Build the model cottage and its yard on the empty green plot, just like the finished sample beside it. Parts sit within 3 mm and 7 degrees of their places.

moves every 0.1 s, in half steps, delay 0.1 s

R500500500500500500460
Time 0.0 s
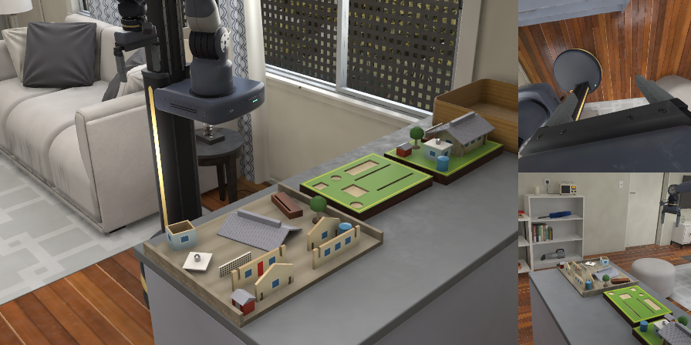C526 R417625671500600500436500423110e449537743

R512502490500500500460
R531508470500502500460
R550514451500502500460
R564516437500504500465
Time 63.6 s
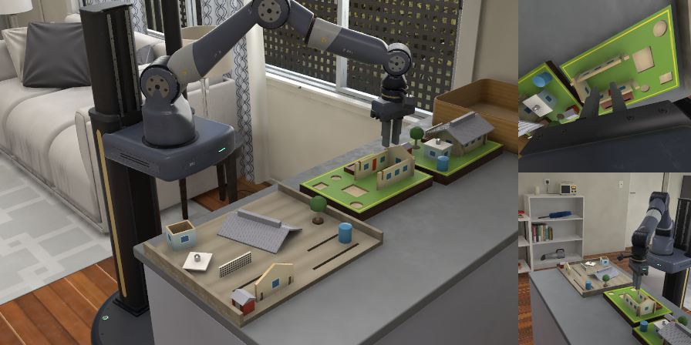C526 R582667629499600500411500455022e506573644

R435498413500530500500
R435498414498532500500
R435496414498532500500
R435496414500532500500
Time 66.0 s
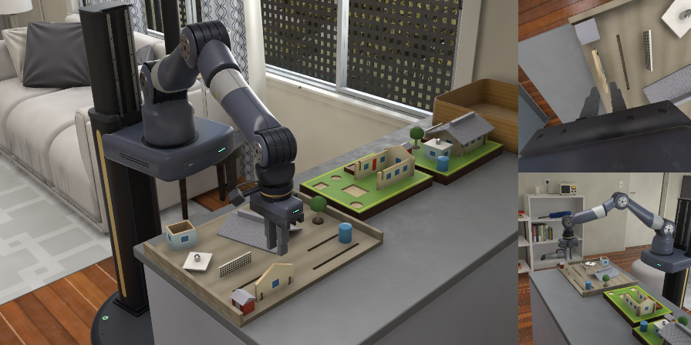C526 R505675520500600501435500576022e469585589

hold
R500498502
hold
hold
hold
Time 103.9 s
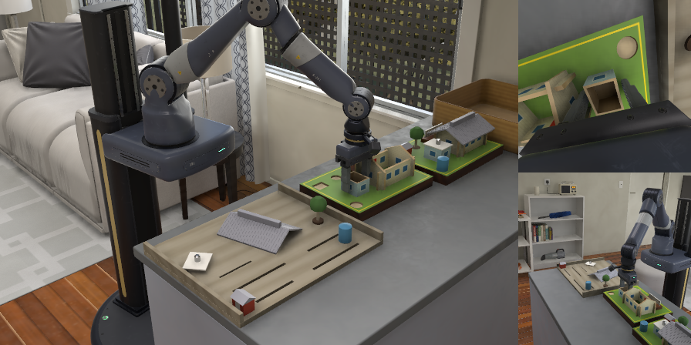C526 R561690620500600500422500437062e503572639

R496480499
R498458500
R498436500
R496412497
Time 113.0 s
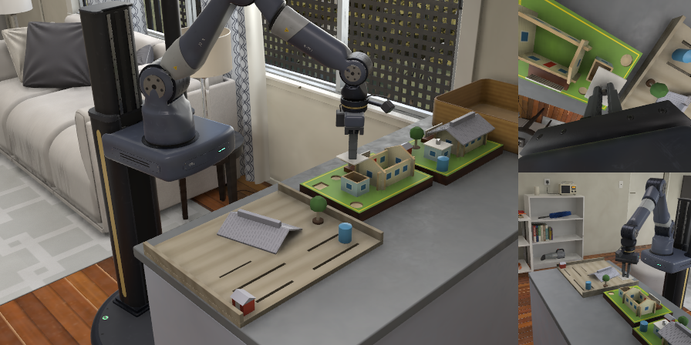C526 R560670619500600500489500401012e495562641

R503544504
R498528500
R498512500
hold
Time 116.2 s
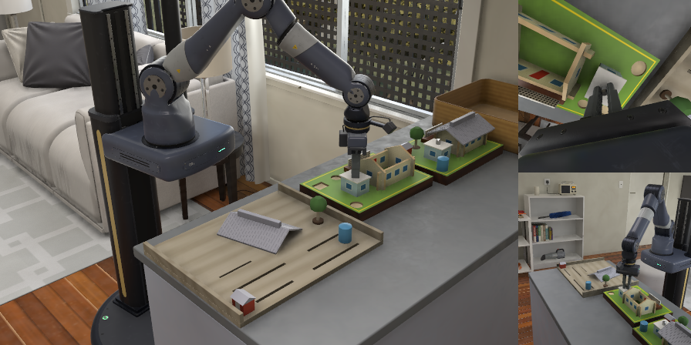C526 R560682620500600500488500401012e500568640

hold
hold
R498498500
hold
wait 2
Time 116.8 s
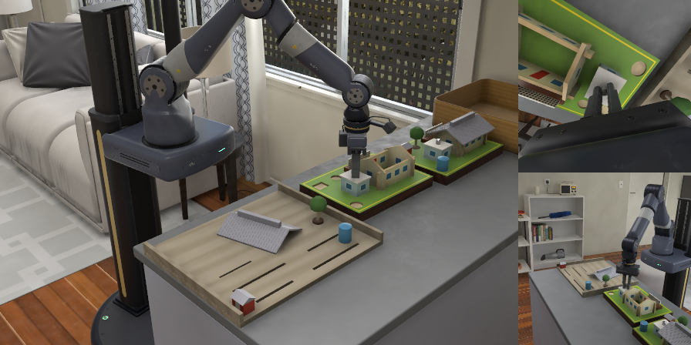C526 R560682620501600500488500401012e500567640

R498498500500500500536
hold
hold
hold
hold
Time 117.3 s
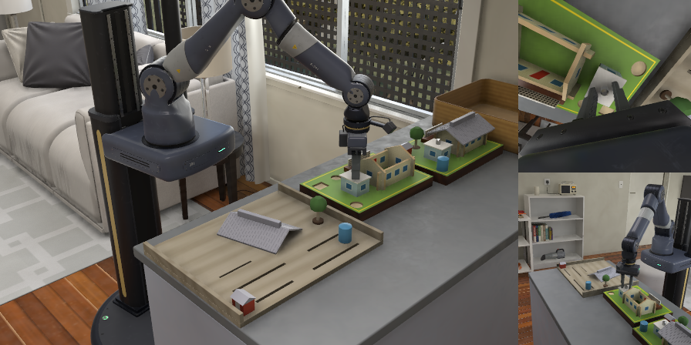C526 R560682620501600500488500401038e500567640

hold
hold
R498496500
R498490500
R498474500
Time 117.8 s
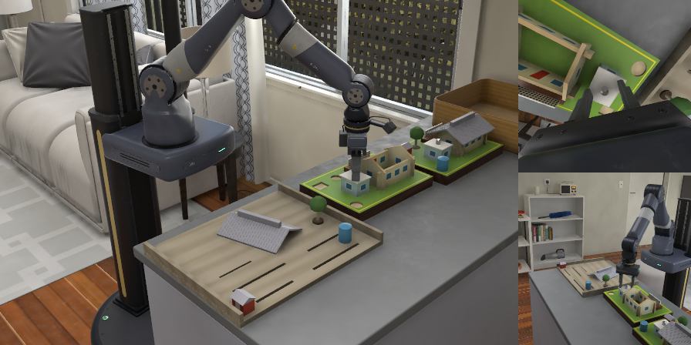C526 R561682620501600500488500401048e500567640

R497456496
R492446473500498500500
R485446448
R480464427
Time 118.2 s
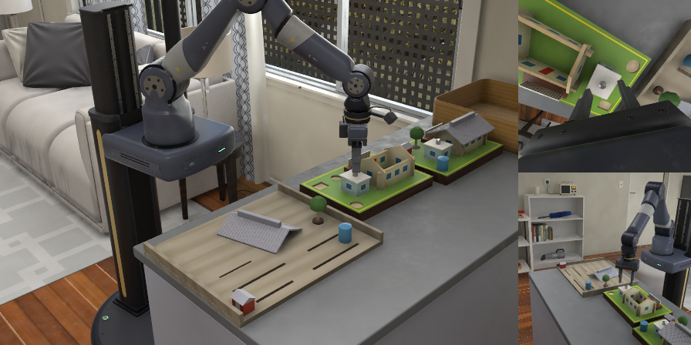C526 R560672616501600500489500401048e495563639

R476482412500498500500
R475492404
R475496404500498500500
R476502408500498500500
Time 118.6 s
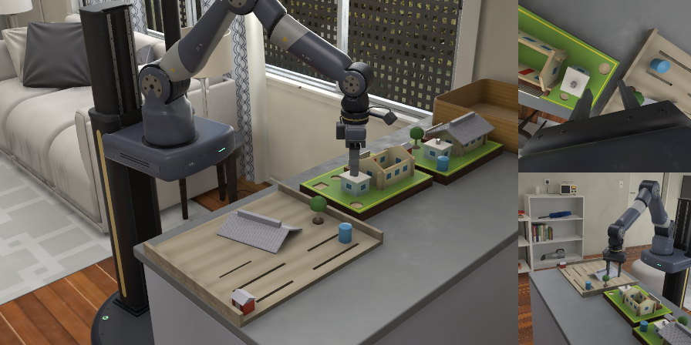C526 R555669597500600500490500401048e492565629

R476506408500498500500
R477522414498496500500
R478538424
R483546443
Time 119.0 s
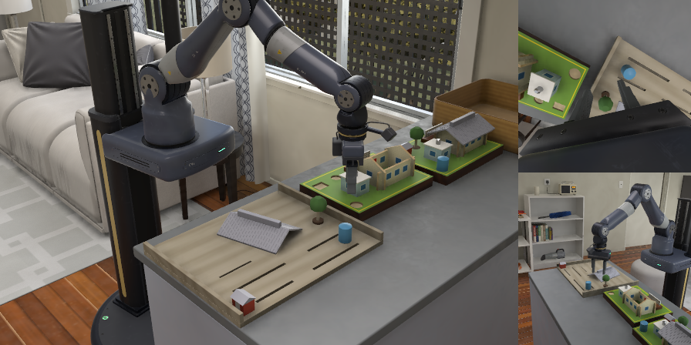C526 R551672577500600500492500400048e492571618

R488546458500500500500
R492540473
R494530483
R497516492
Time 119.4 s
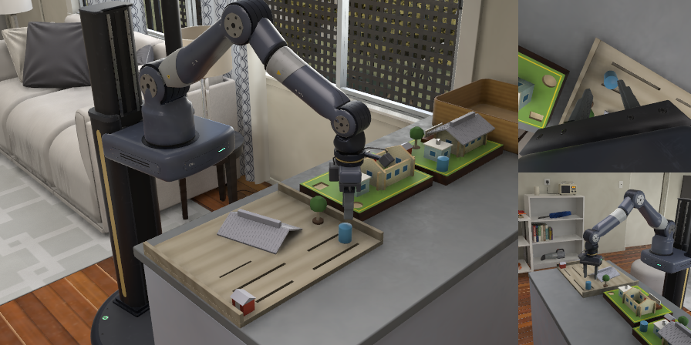C526 R549682568500600500492500400048e493578613

hold
hold
hold
hold
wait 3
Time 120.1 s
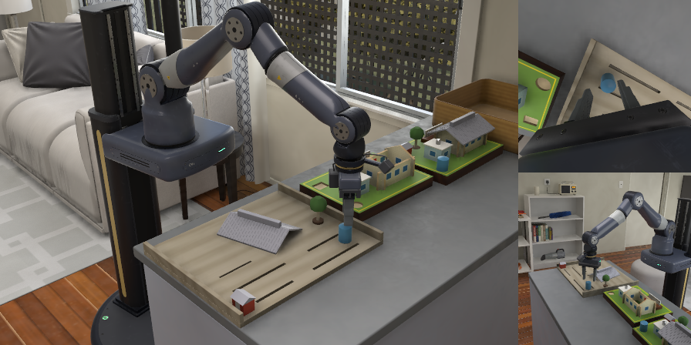C526 R549683568500600500492500400048e493579613

R496506497
R495516495
R493526493
R493528495
R494528497
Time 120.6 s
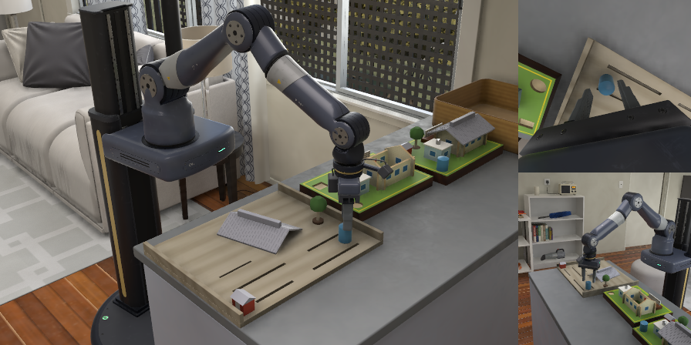C526 R548688566500600500492500400048e494582611

R498528500
R500520500
R498512502
R498506502
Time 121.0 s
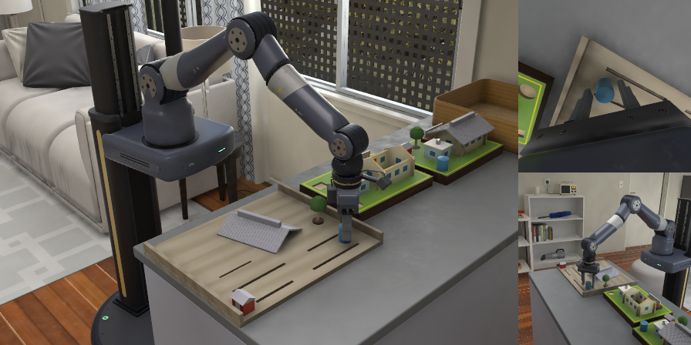C526 R548693566500600500492500400048e495584610

hold
hold
R498498500500500500472
hold
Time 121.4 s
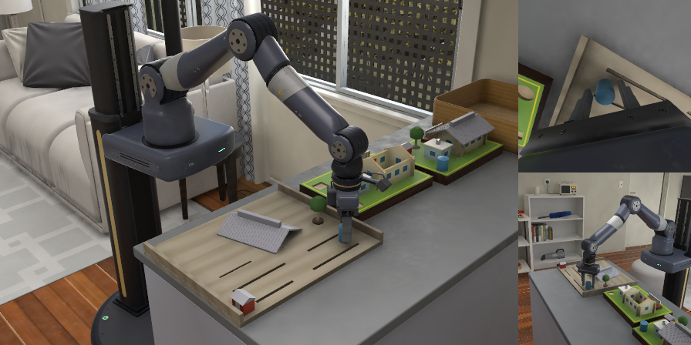C526 R548694566500600500492500400048e495585610

hold
hold
hold
hold
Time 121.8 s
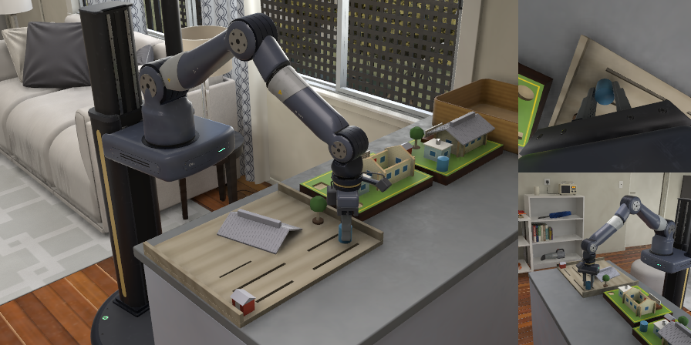C526 R547694566500600500492500400031e495585610

R498494500
R498476500
R500454502500498500500
R501432508500490500500
R504418519500480500500
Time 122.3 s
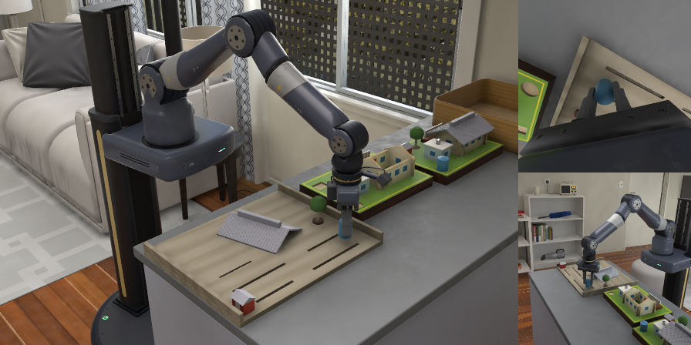C526 R548687566500600500494500400030e493579612

R511420538500474502500
R519430557500472502500
R524454576500470500500
R527478584500470500500
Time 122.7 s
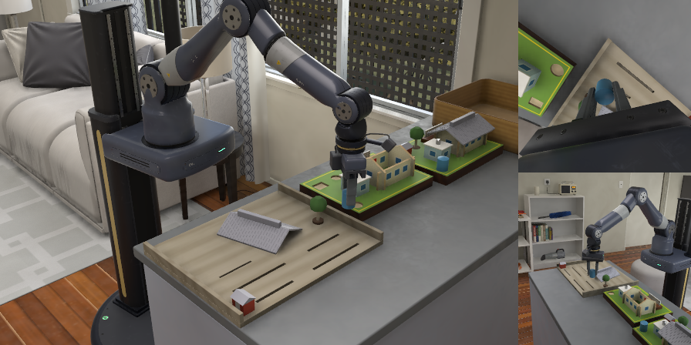C526 R551671576500600500514500401030e492569621

R528492589500470500500
R528500589500472500500
R522522574500476498500
R515544554500482498500
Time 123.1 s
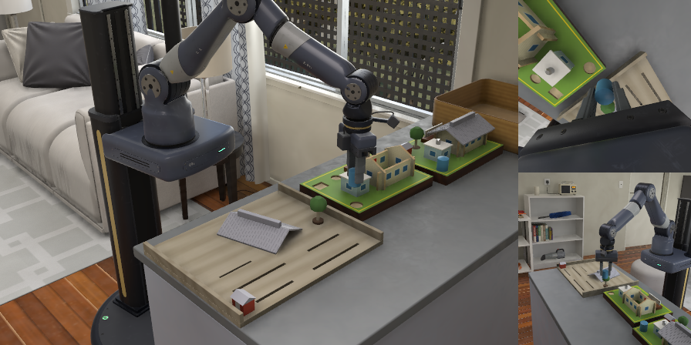C526 R557670595500600499535499406030e495567630

R506556529502490500500
R501558510
R498546500
R498530500
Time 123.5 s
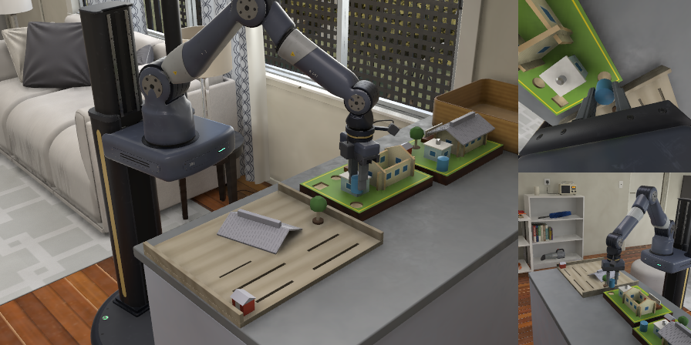C526 R559683601499600500542500409030e500572630

R498514500
hold
hold
R496498499
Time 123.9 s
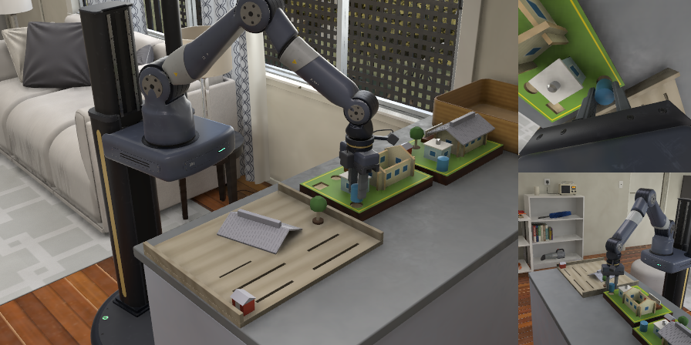C526 R559686601500600500541500409030e500573629

hold
R498502502501502496500
R500508502504502488500
R498510502506502485500
R496508499506502487500
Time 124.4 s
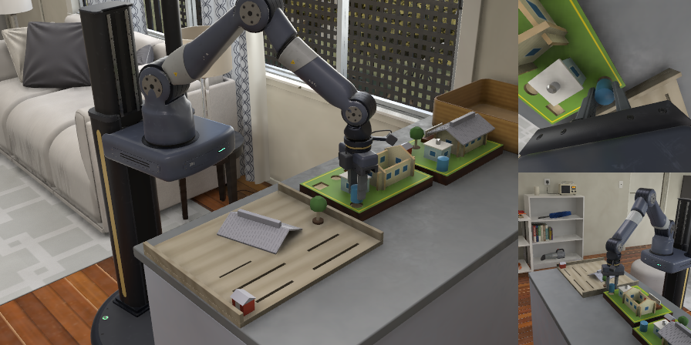C526 R559687601505600502540500409030e499573628

R496508499503500490500
R498508502
R498506502
R496502499
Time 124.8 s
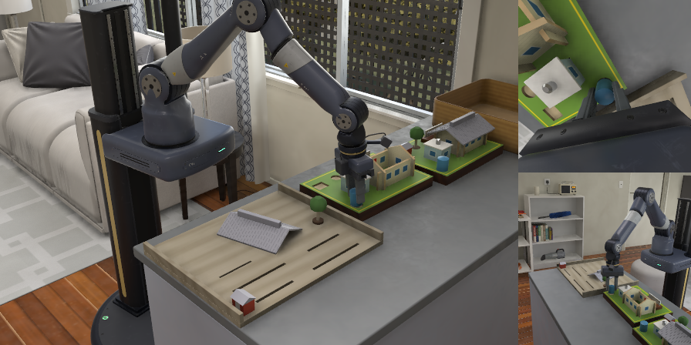C526 R559689601510599504540499408030e499573627

R494498497
R492498497500500502500
R494498499499500506500
R494500499497500510500
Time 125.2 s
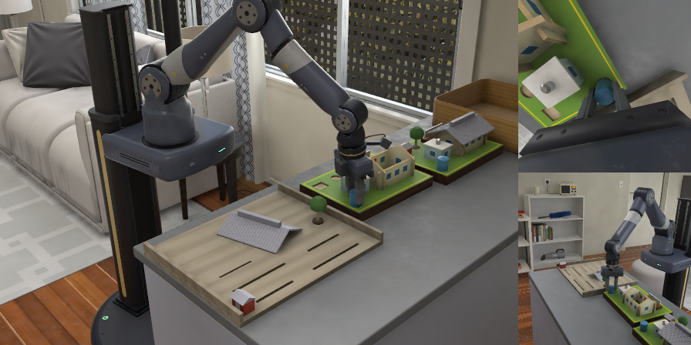C526 R559690601510599504540500408030e499573627

R496500499494500511500
R496502499494500511500
R498504502497500510500
R498506502
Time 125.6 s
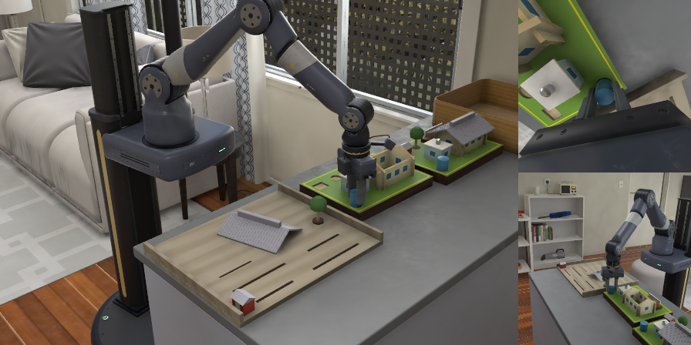C526 R559690601502600500540499408030e501575628

R498506502
hold
hold
R498498500
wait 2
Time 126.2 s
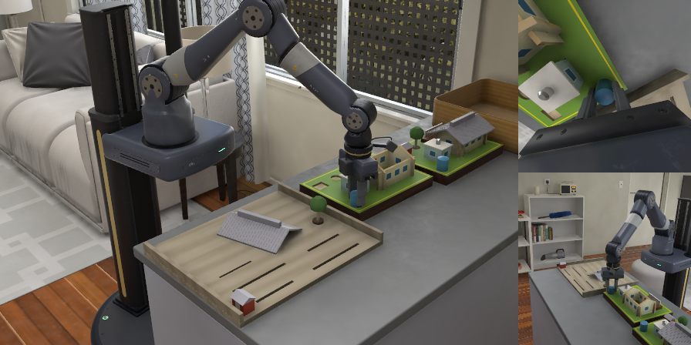C526 R559691601501600500540500408030e502576628

hold
R498498500500500500516
hold
hold
hold
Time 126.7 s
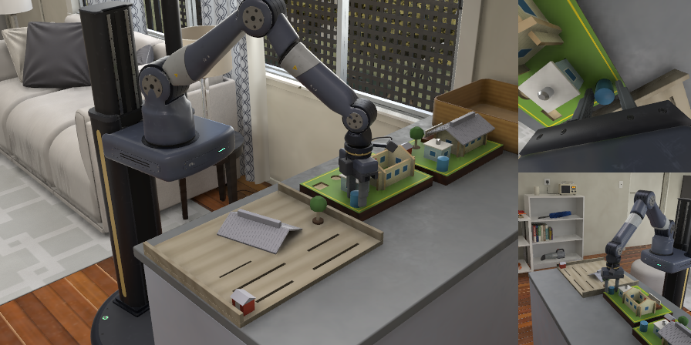C526 R559691601501600500540500408046e502576628

R498496502
R498492502
R496482501
R496460499
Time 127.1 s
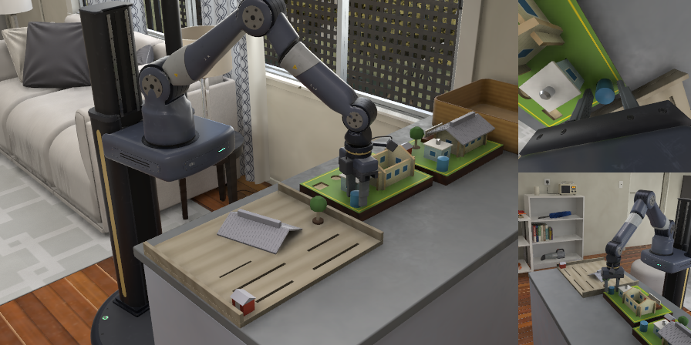C526 R559689601501600500540500408046e501575629

R495436495
R488420486500498500500
R474424468500496500500
R455454442500494500500
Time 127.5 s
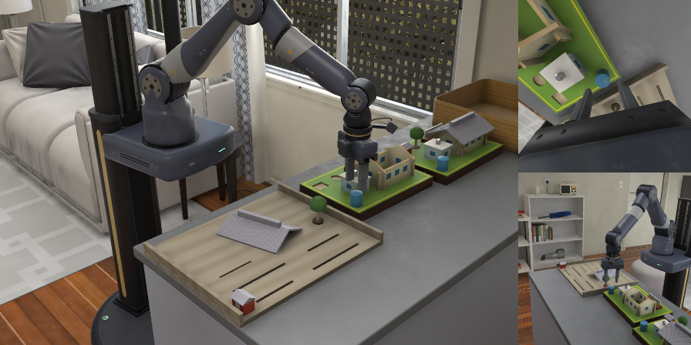C526 R556674597501600500541500409046e495567630

R440482421500494500500
R433496414500494500500
R433498414500492500500
R431498412500492500500
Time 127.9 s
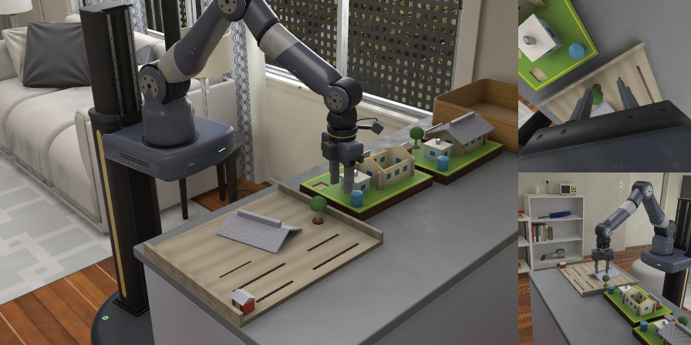C526 R543672579501600500546500411046e487565621

R433498414498492502500
R433498414498492502500
R433498414500490500500
R433500414500490500500
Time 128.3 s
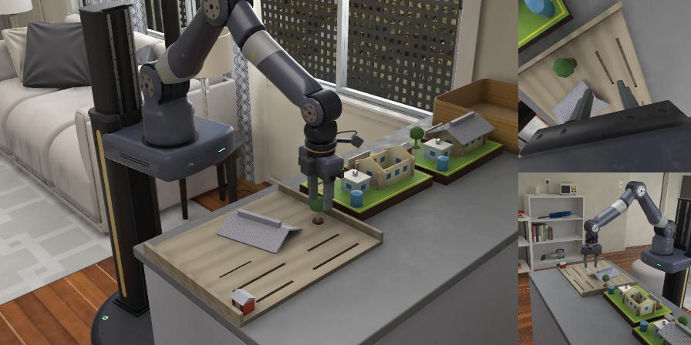C526 R529672560500600500552500415046e480567611

R435502414498492500500
R435504416498492500500
R433502414500492500500
R435504415500492502500
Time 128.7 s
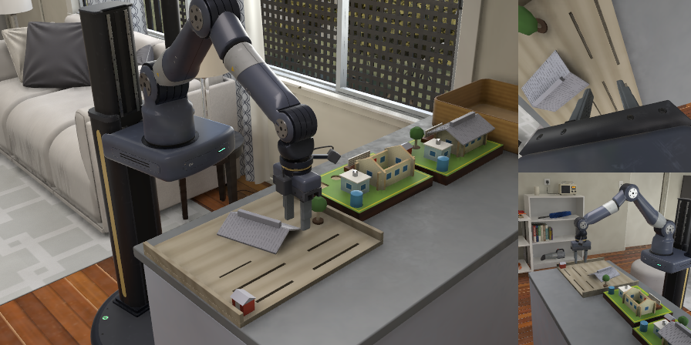C526 R514672540501600500558500418046e473572601

R437506417498492502500
R435506416498492500500
R437508417500492500500
R438518419500492500500
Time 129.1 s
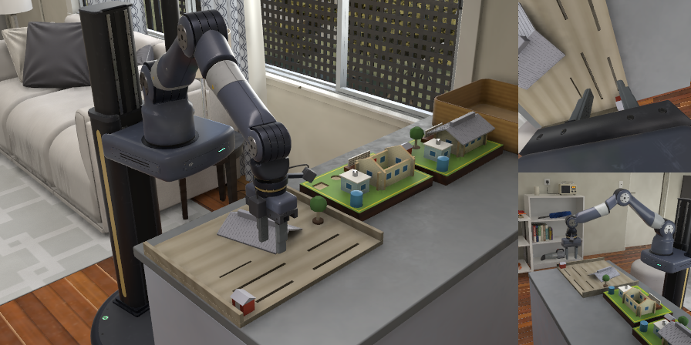C526 R501674521500600500563500422046e467581591

R441528425498494500500
R452534439498496500500
R464534455
R478530471498498500500
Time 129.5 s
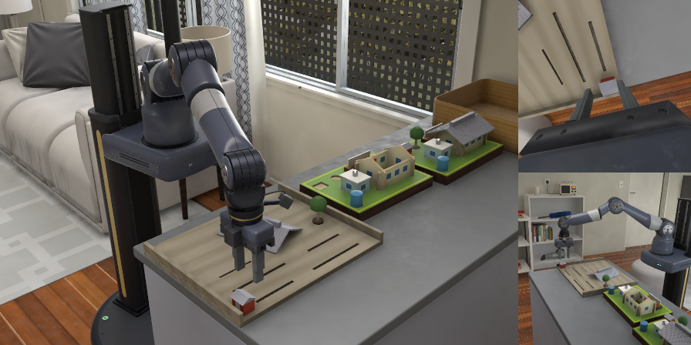C526 R490681507500600500565500424046e462595582

R486522484
R495510493
R498502500
hold
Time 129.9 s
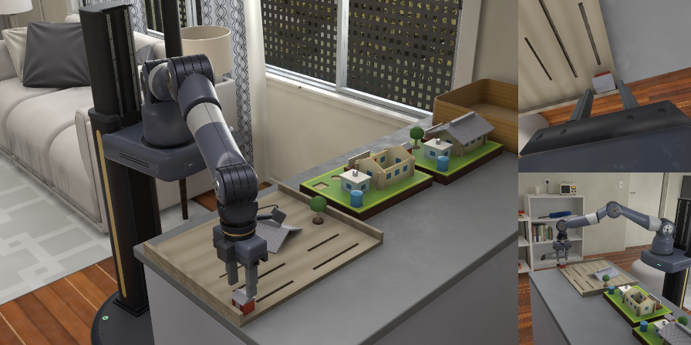C526 R488685505500600500566500425046e462599580

hold
R502514502500500500510
R501530504
R501534504
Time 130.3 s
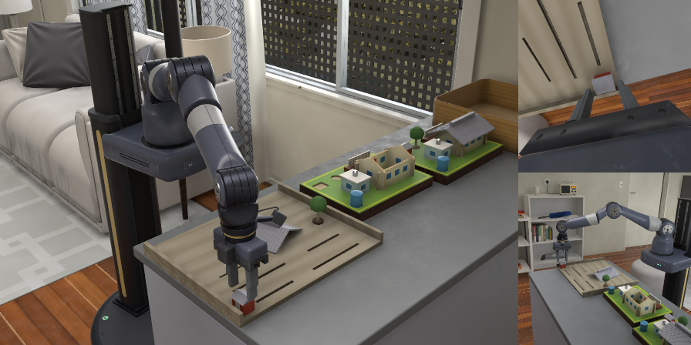C526 R489688505500600500566500425055e462601580

R500528502
R500522502
R500516502
hold
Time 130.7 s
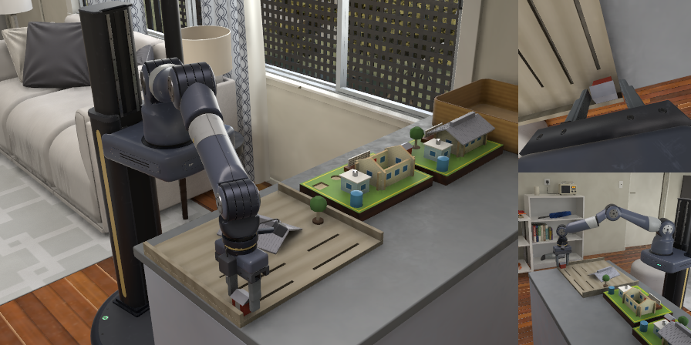C526 R489694505500600500566500425056e462604579

R500500502
hold
hold
R498498502500500500472
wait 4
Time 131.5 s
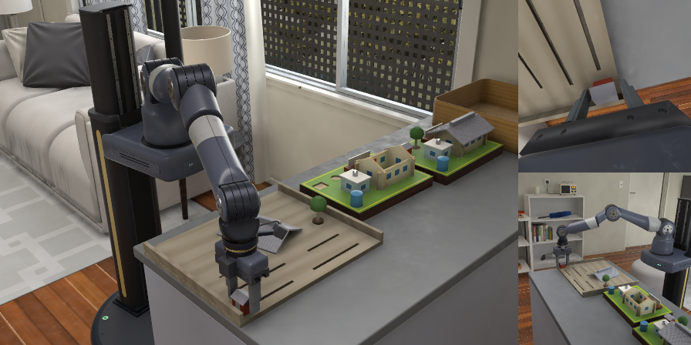C526 R489694505500600500566500425056e462604579

hold
hold
hold
R500484502
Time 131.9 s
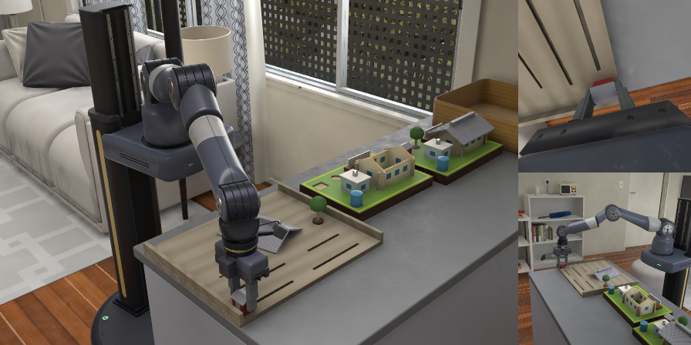C526 R489694505500600500566500425039e462604579

R500460502500502500500
R503434506500508500500
R506416517500516500500
R513412536500522500500
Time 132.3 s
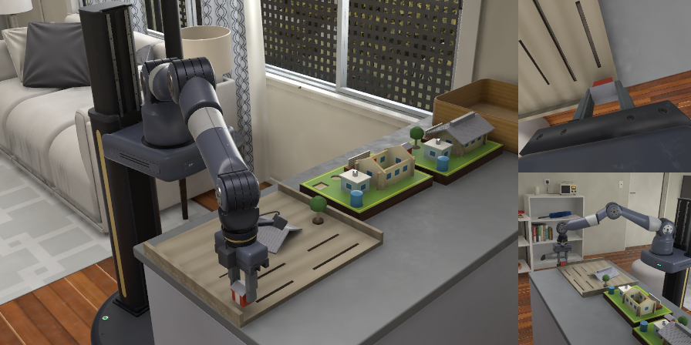C526 R489684506500600500562500422039e462595582

R522424560502526500500
R532448579502528500500
R538470592500532500500
R539484598500534500500
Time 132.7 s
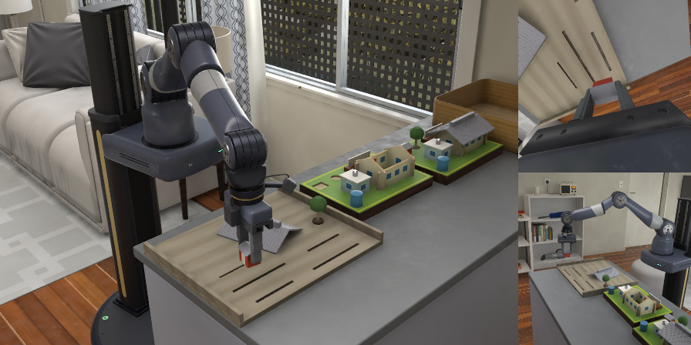C526 R495670520500600500545500411039e464576593

R537492596502534500500
R539494598502536500500
R537496596500536500500
R536496594500534500500
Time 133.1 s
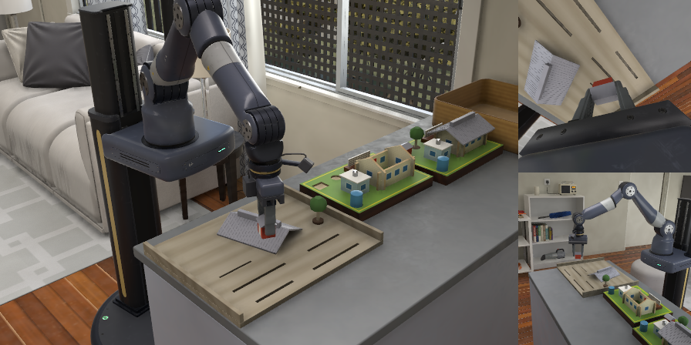C526 R503669541500600500520500402039e468564605

R536496594502536500500
R536496592502536500500
R536498590500536500500
R536498590500536498500
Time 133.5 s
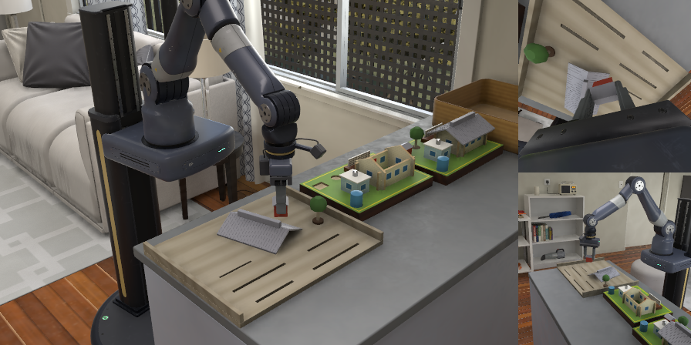C526 R511668561499600500493500400039e471557616

R536498592500536498500
R536498592502536500500
R536500592502536500500
R538502592500536500500
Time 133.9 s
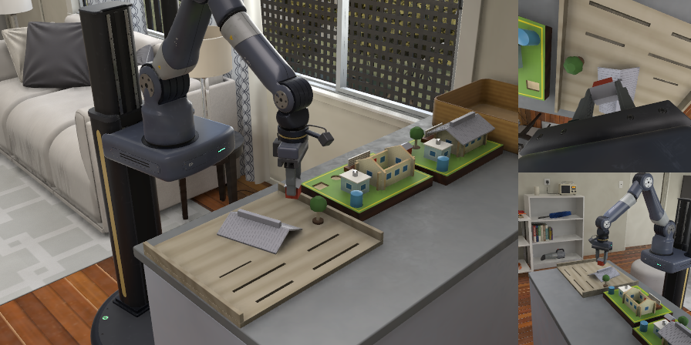C526 R520668582500600500466500406039e474553626

R537502596500536500500
R537500596502534498500
R539502598502534498500
R539502596500532500500
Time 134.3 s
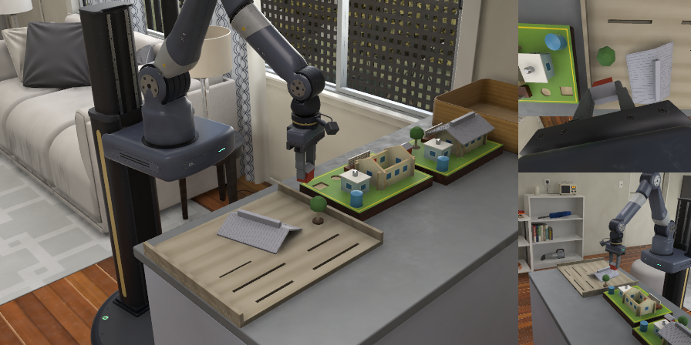C526 R528669603500600500442500419039e478551636

R539502598500530500500
R536512590502526498500
R532528579502524498500
R521546555500516500500
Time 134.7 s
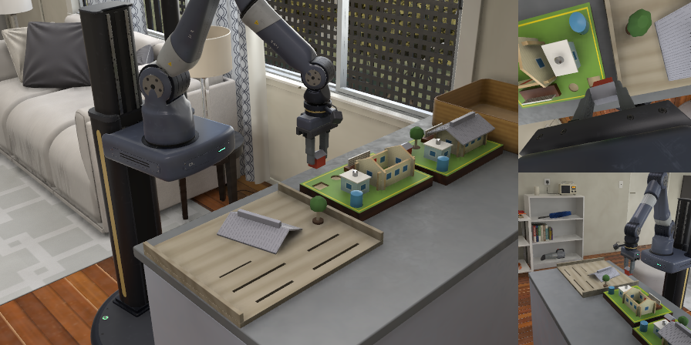C526 R537671623500600500426500433039e484552644

R507560525500506500500
R499560504
R498546498
R498526500
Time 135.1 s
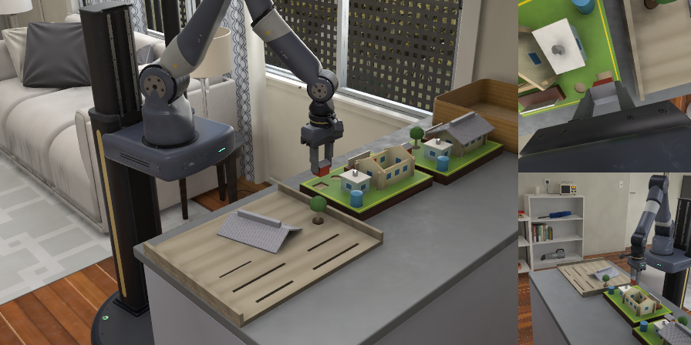C526 R539684629500600500422500437039e491558644

hold
R496500499
hold
hold
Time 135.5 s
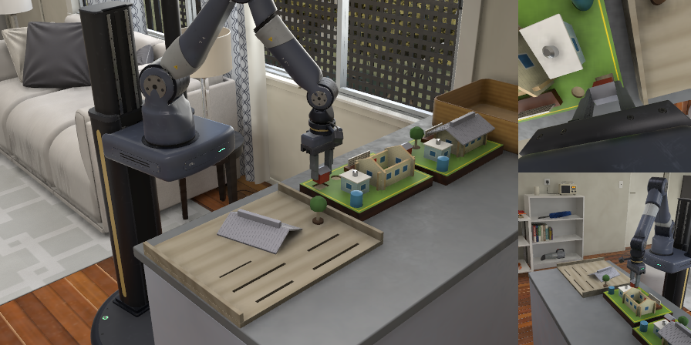C526 R539686629500600500422500437039e492559643

hold
hold
R498498498
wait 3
R496506497494502501500
